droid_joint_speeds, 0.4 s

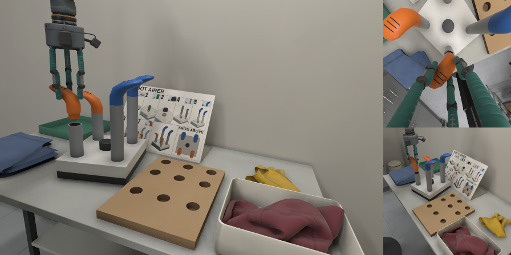R joints 30 -43 21 114 -14 53 165, 511 -1 279, 0 0 -100, 25 -97 0, 50. Torso joints 900. Base. Camera -56 -584 430, 91 28 -30, 32 -94 8

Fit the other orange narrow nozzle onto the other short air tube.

[0.00, 0.00, 0.05, 0.02, 0.01, -0.07, 0.04, 0.68, 0.000, 0.000, 0.000, 0.000]
